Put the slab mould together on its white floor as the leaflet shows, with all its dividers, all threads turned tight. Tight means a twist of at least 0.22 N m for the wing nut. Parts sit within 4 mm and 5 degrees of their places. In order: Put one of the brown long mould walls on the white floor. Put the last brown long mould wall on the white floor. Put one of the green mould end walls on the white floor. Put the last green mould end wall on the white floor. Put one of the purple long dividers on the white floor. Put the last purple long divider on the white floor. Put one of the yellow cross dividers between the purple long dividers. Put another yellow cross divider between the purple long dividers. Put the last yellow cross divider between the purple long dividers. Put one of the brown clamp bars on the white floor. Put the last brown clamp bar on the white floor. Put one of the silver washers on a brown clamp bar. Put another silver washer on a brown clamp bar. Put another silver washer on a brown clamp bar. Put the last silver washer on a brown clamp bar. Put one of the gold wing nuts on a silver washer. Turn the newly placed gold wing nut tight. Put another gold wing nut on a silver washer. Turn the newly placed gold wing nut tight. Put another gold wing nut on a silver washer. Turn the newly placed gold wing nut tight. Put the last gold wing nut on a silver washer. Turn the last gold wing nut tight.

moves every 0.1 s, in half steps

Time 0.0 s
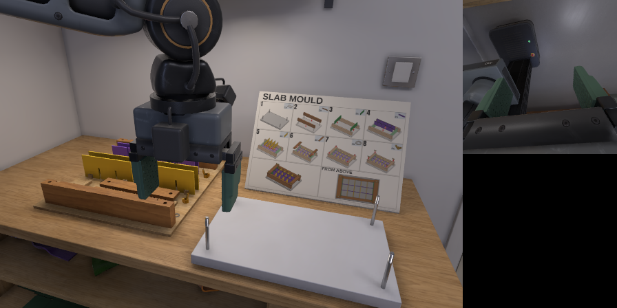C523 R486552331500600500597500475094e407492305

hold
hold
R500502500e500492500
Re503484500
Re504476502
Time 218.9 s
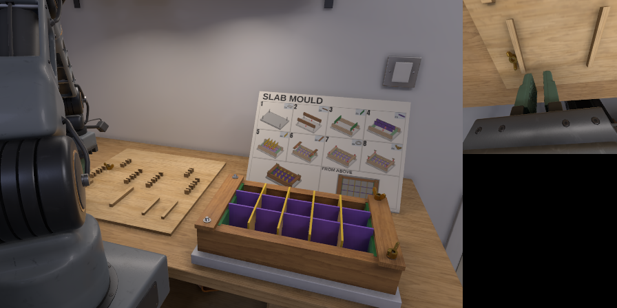C523 R397598438500600500598500478014e420492380

R438518532501492501500
R464518519
R484508509
hold
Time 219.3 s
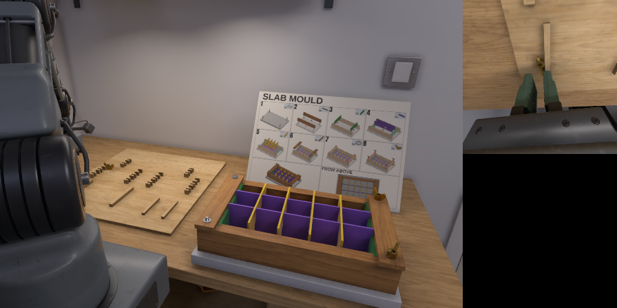C523 R387601443500600500598500482014e415498383

hold
R503500500
hold
hold
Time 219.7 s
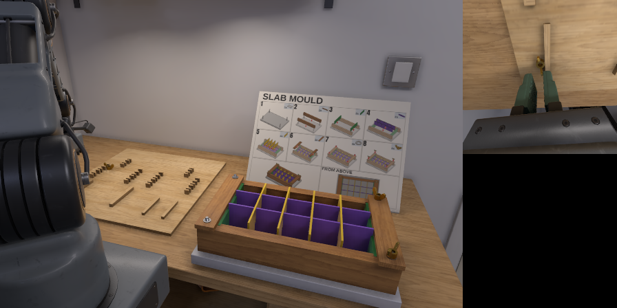C523 R388601443499600500598501482014e415498383

R501500501
R503500503
hold
hold
hold
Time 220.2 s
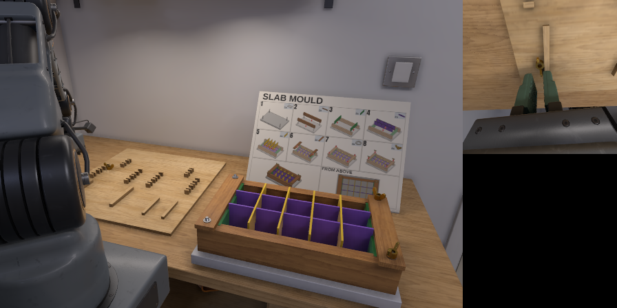C523 R388601443499600500598501482014e415498383

R501514499500498500500
R501528499500496500500
R500538500
R499538501500498500500
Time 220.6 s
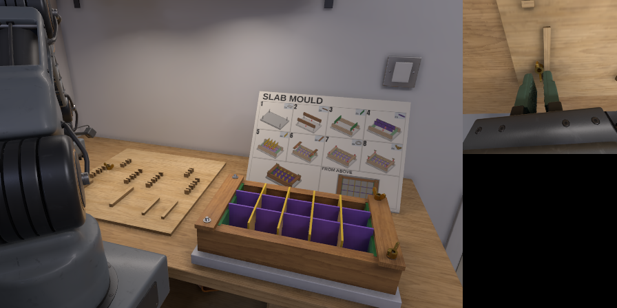C523 R388605443500600500599500483014e414501385

R500536500
R500530500
R500518500
hold
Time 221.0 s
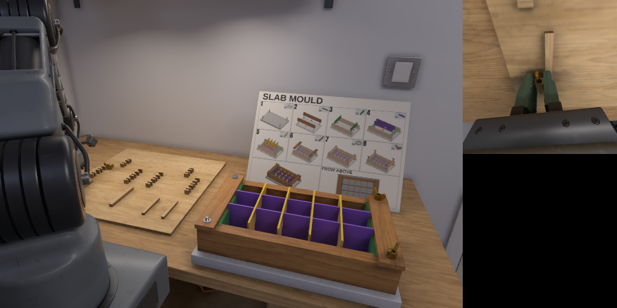C523 R388612443500600500599500484014e413504387

hold
R501500499500500500486
hold
hold
hold
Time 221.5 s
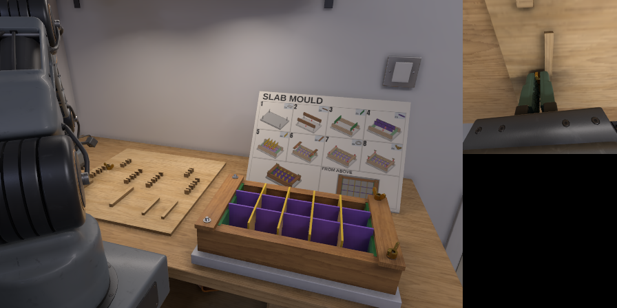C523 R388612443500600500599500484004e413504387

hold
hold
R500494500
R503472500
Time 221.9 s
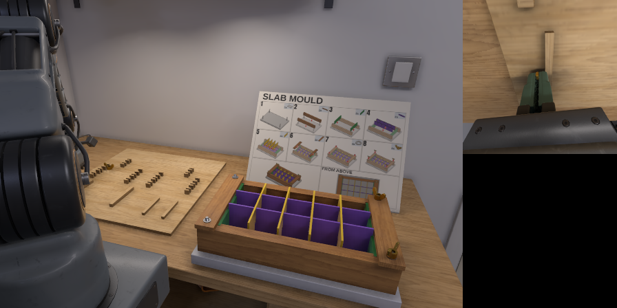C523 R388611443500600500599500484003e413504387

R509450495500498500500
R538448476500488500500
R567456455500480500500
R589466443500474500500
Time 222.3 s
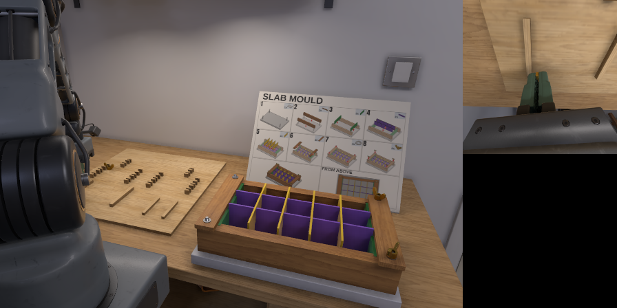C523 R398601437499600501600501494003e419494382

R594474439499472499500
R595478438499470499500
R597478437499470499500
R597478437499470499500
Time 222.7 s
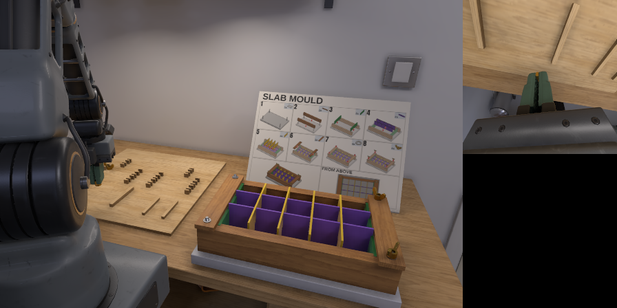C523 R418596424499600500599501515003e429483372

R595480438499470499500
R595480438500472500500
R596478440500472500500
R598478438499470499500
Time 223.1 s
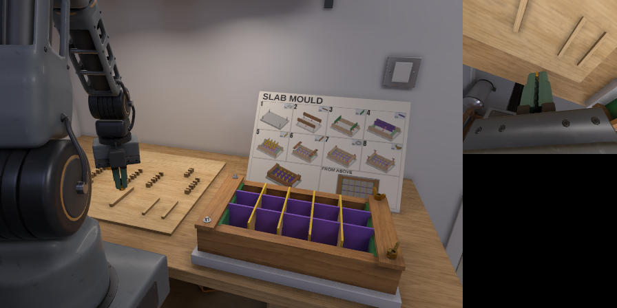C523 R438592411499600500593501535003e439476361

R598478438499470499500
R595480438499470499500
R595478438500470497500
R598478438500470497500
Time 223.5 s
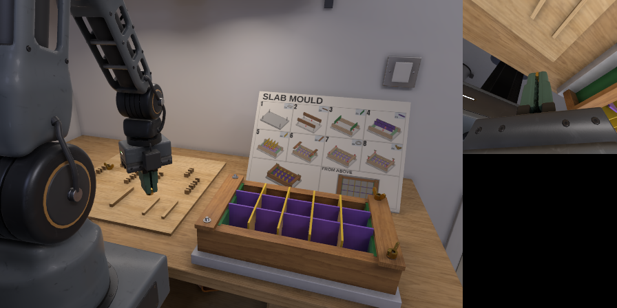C523 R457587398499600501584500555003e445471349

R596478440499472499500
R596478440499472499500
R598478438499470499500
R596480440499472499500
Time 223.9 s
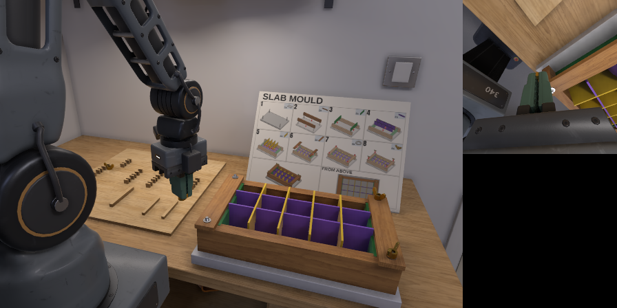C523 R477583385499600501570500571003e448469339

R588486445499474499500
R558512463499482499500
R532534482499490499500
R512530495
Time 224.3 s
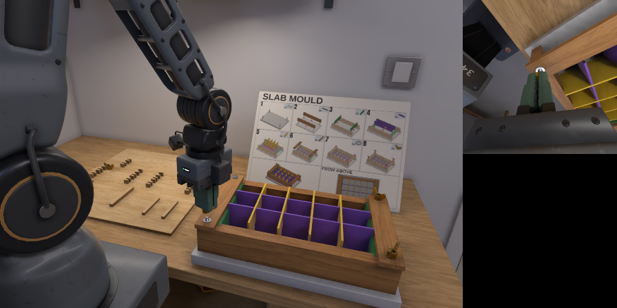C523 R488586378499600500562500578003e452470339

R504512499
hold
hold
R501504501
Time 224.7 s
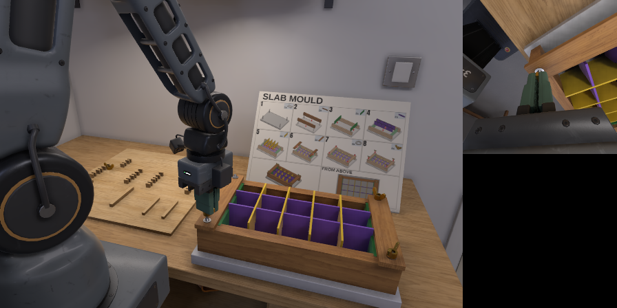C523 R488587378500600500562500578003e453470340

R500508500
R500512500
R501512499500508500500
R501506499500544500500
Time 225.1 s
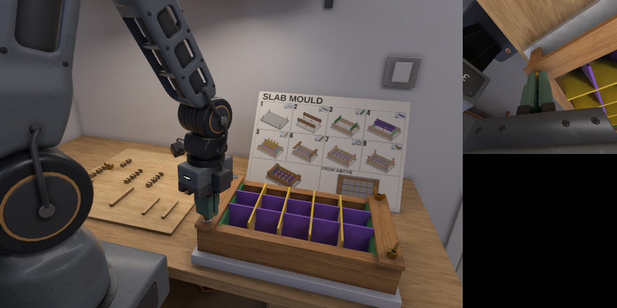C523 R488589378500600500564500577003e454471342

R501502499500584500500
R501502499500606500500
R501502499500604500500
R503498500500566500500
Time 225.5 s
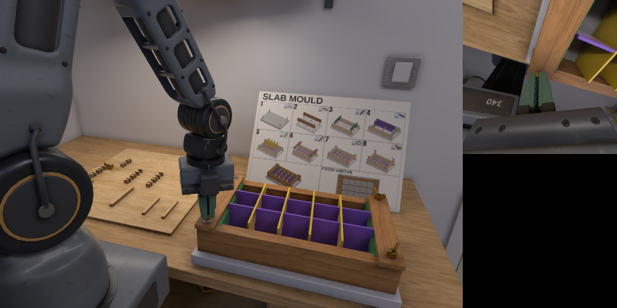C523 R488589378500600500598500522003e454471342

R503496500500526500500
hold
hold
R503496500500500500539
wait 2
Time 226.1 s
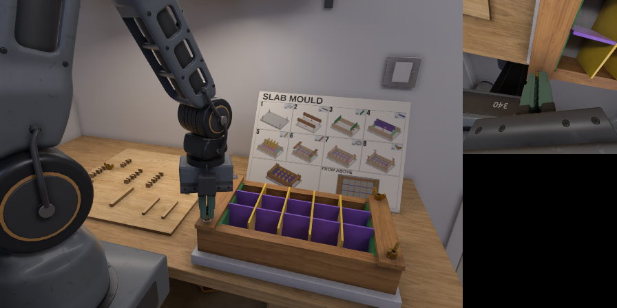C523 R488589378500600500599500511003e454471342

hold
hold
hold
hold
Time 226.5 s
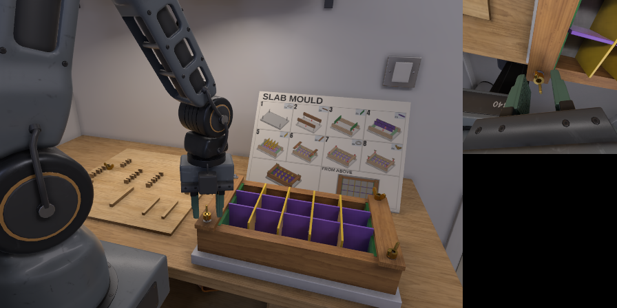C523 R488589378500600500599500510038e454471342

hold
R500500506
R506500530500496500500
R516500553500490500500
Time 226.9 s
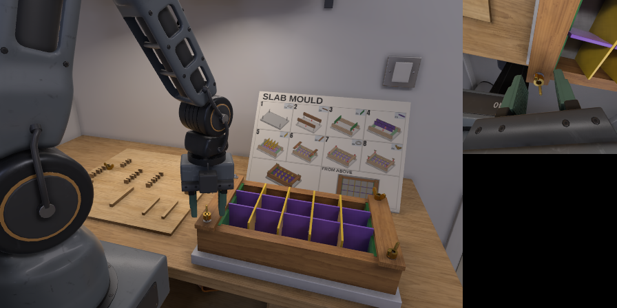C523 R489589380500600500599500511042e455471343

R536500548500486500500
R550500522500486500500
R545500484500488500500
R533500456501488499500
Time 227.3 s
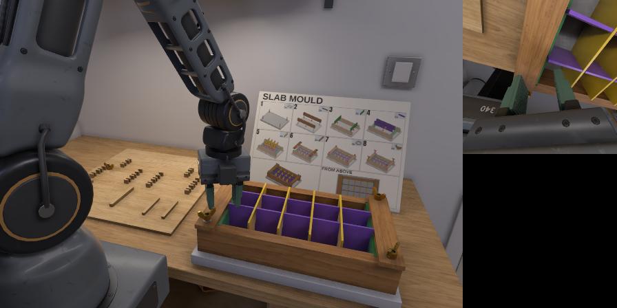C523 R496589386499600500598501520043e460473347

R520500439501486499500
R509500435500486500500
R481500452500486500500
R454500477499486499500
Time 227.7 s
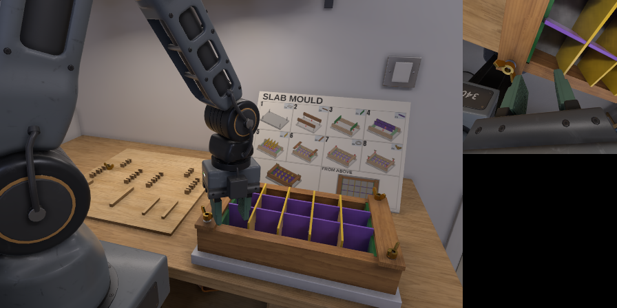C523 R499589375499600501596500529042e458472342

R450500513499486499500
R458502543499486501500
R470502565499488501500
R480500570500488500500
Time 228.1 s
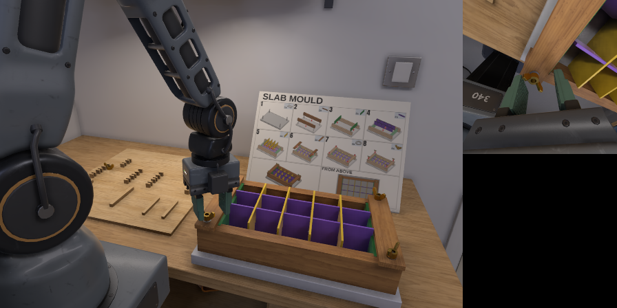C523 R489589381500600500592500539042e456471344

R507500556501486501500
R539500534501486501500
R551500500500488500500
R545500467501488499500
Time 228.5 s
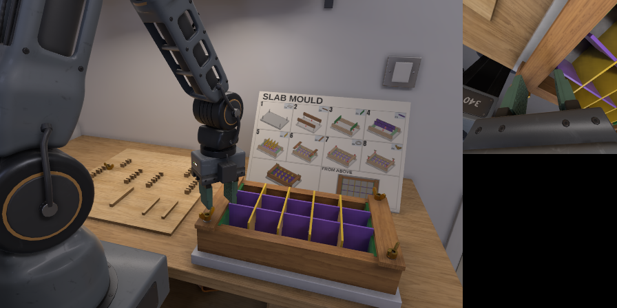C523 R494589388500600500588501548042e459473348

R537500445501488499500
R527500440500486500500
R495502450500486500500
R463500466500486500500
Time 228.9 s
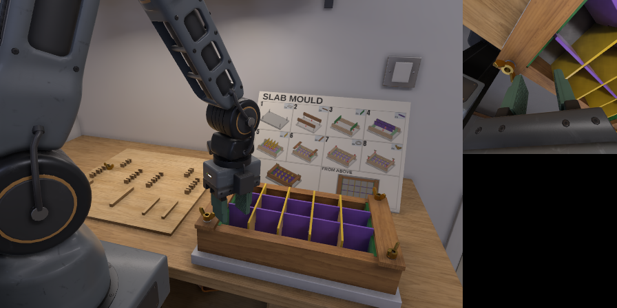C523 R500589378500600501583500555042e460472343

R446500497499486499500
R446500530497486500500
R452502554499488501500
R462500559501488501500
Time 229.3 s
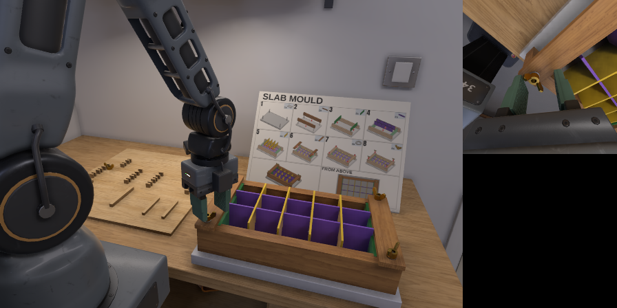C523 R489589381500600500577500564042e455471344

R493500555501488501500
R528500545500488500500
R549500515500486500500
R553500481501486499500
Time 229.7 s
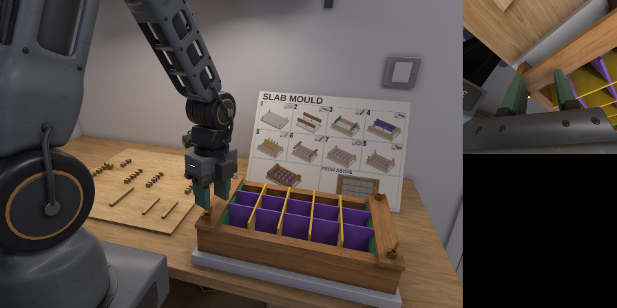C523 R491589389500600499570501571043e458473349

R550500457501488499500
R542500451500488500500
R509500451500486500500
R474500456500486500500
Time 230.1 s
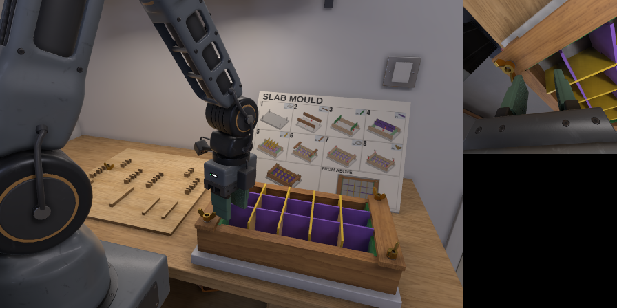C523 R499589380500600500564500577042e460473345

R450500486500486500500
R441502516500486500500
R439502537499486501500
R445500547499488501500
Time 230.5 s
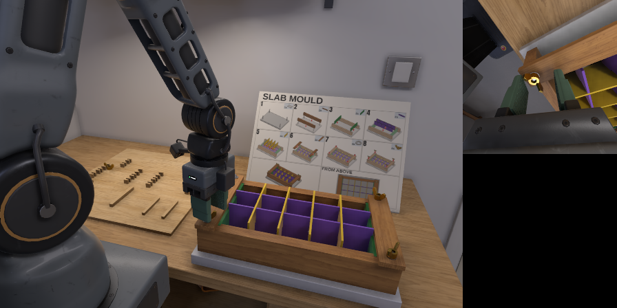C523 R488590381500600500555500583042e455471344

R479500551500488500500
R515500549500488500500
R540500526501488501500
R557500497503486500500
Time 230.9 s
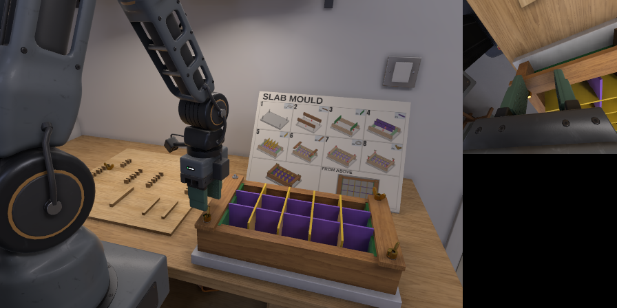C523 R488590389500600500548500588042e457473349

R561500475501486499500
R555500466500486500500
R523502457500488500500
R488500451500488500500
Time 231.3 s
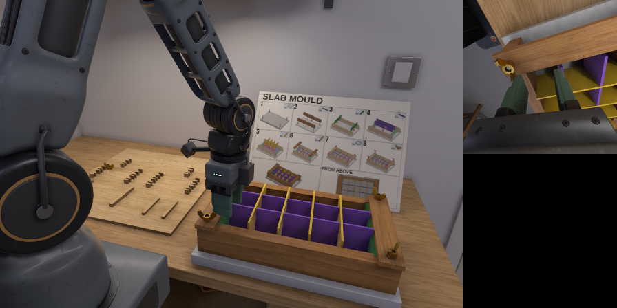C523 R498590384499600500540500592042e461473347

R455500471499486499500
R441500494499488499488
R455502501500492500500
R478500493
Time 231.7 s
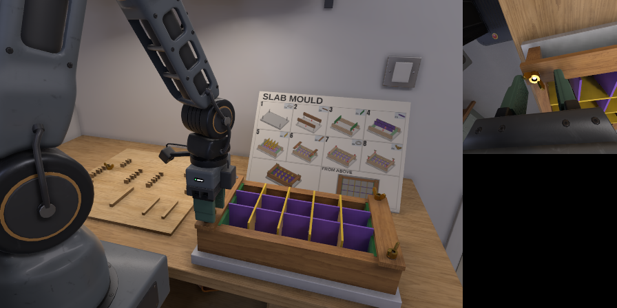C523 R489590379500600500531499595042e455471343

R495500491
hold
R500500500
R500500500499500501470
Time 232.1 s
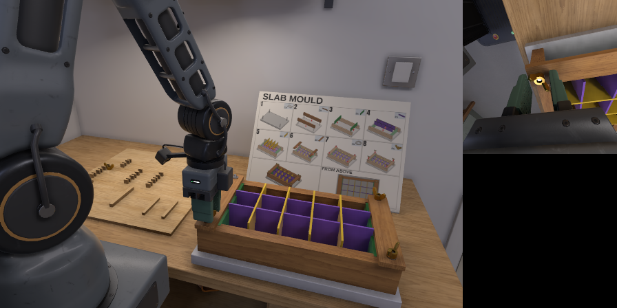C523 R488590378500600501531499595030e455471342

hold
hold
hold
hold
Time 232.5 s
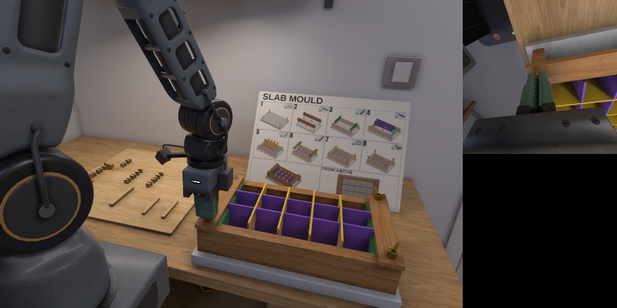C523 R488590378499600500531500595003e455471343

hold
R500500500501508499500
R500500500501544499500
R500500500500584500500
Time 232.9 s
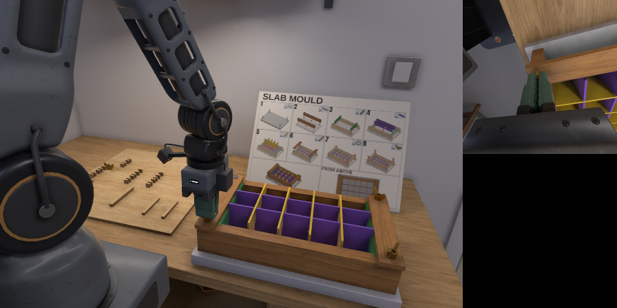C523 R488590378500600501543500590003e455471343

R500500500500604500500
R500500500500604500500
R500500500500568500500
hold
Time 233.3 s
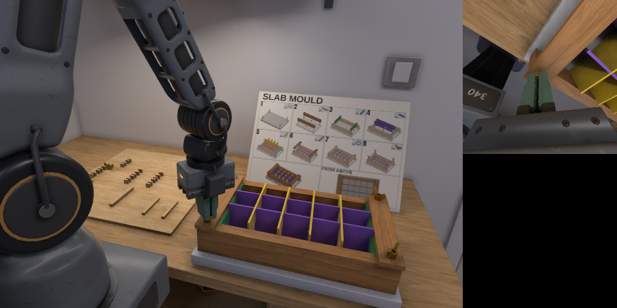C523 R488590378500600501588500547003e455471342

hold
R500500500499504501500
hold
hold
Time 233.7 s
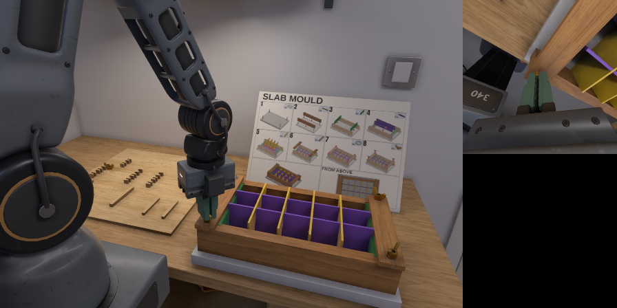C523 R488590378499600500589500545003e455471343

R501500501500520500500
R501500501500534500500
R501500501500528500500
hold
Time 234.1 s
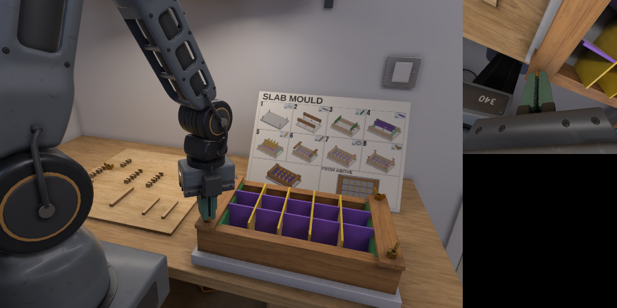C523 R488590378499600500595501532003e455471343

hold
R500500500500506500511
hold
hold
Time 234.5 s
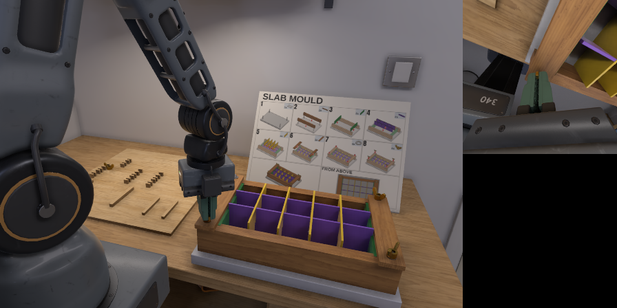C523 R488590378499600500595501531003e455471343

hold
hold
hold
R501496499
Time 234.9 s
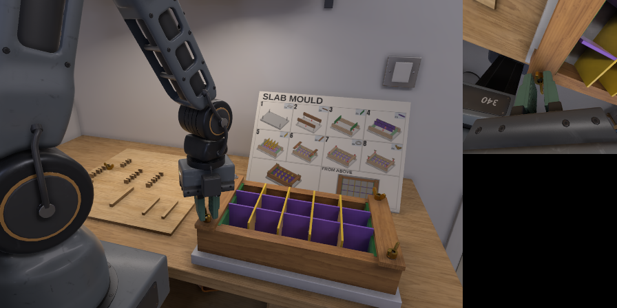C523 R488590378499600500596501529014e455471343

R501474501
R495454507500498500500
R470460533500490500503
R446480563500484500500
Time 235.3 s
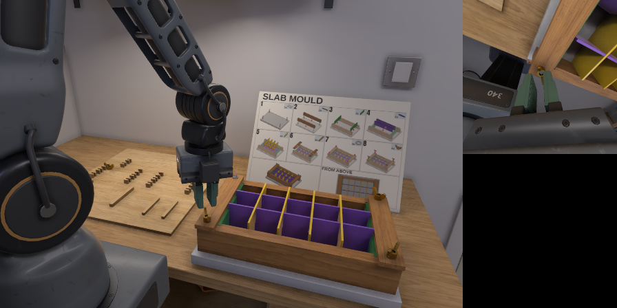C523 R486583381499600501595500532014e450470339

R432500580500480500500
R428510584500478500500
R426514586500478500500
R425516587500478500500
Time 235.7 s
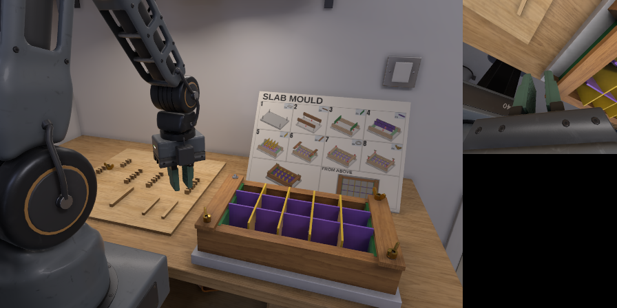C523 R473584396500600500590500544017e449471347

R425516587501476501500
R426516586501476501500
R426516586501478501500
R426516586501478501500
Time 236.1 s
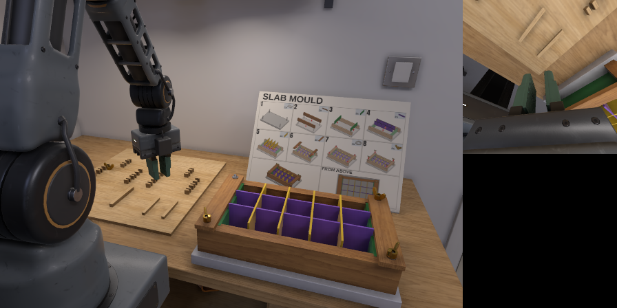C523 R456587416500600500580500560017e446475359

R426516586501478501500
R426516586500478500500
R426516588500476500500
R428516587501476501500
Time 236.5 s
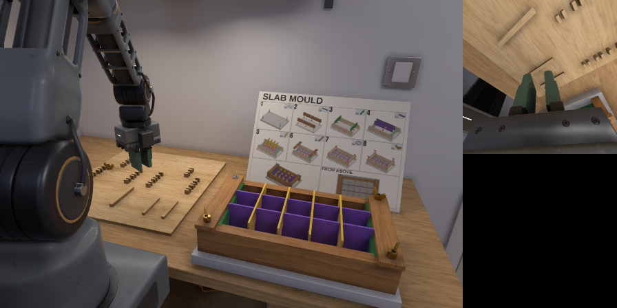C523 R441590434501600500569500572017e441482372

R425516587501478501500
R425516587501478501500
R425518587501478501500
R428518587501478501500
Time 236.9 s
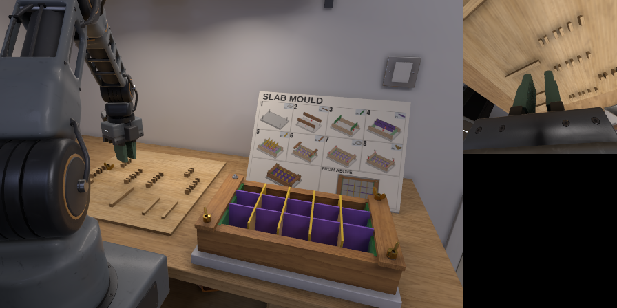C523 R425593452500600500556500583017e434493384

R428516587500476500500
R426516586500476500500
R426518586501478501500
R431518582501480501500
